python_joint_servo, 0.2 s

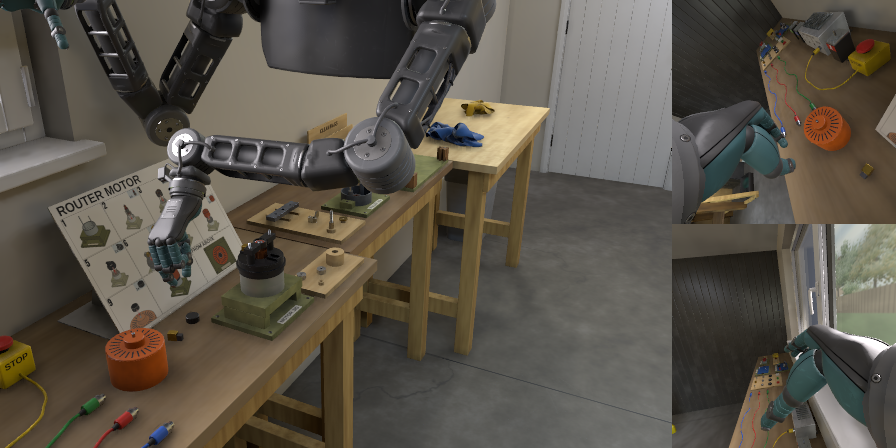R joints 7 27 28 142 49 -78 45, 475 -318 1436, 56 55 -62, 83 -40 39, 96, tips 15 -12 123, 21 106 124, 4 106 125, -13 107 122. L joints 43 -3 -88 84 6 -98 85, 407 -120 1019, -1 18 -98, -100 -7 0, 11, tips 15 -29 124, 15 -65 126, 6 -43 74, -10 -40 66. Torso joints 765. Base. Camera 1146 597 1548, -81 -44 -40, -47 88 -1
right.servo_j([0.117, 0.470, 0.494, 2.472, 0.850, -1.358, 0.779])
right.gripper.move(0.096)
right.move_thumb(0.015, -0.012, 0.123)
right.move_index(0.021, 0.106, 0.124)
right.move_middle(0.004, 0.106, 0.125)
right.move_ring(-0.013, 0.107, 0.122)
left.servo_j([0.753, -0.052, -1.540, 1.458, 0.101, -1.702, 1.477])
left.gripper.move(0.011)
left.move_thumb(0.015, -0.029, 0.124)
left.move_index(0.015, -0.065, 0.126)
left.move_middle(0.006, -0.043, 0.074)
left.move_ring(-0.010, -0.040, 0.066)
torso.move(0.765)
base.move(0.000, 0.000, 0.000)

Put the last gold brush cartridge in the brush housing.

left.servo_j([0.738, -0.058, -1.539, 1.443, 0.091, -1.688, 1.501])
left.gripper.move(0.014)
left.move_thumb(0.015, -0.026, 0.124)
left.move_index(0.015, -0.068, 0.126)
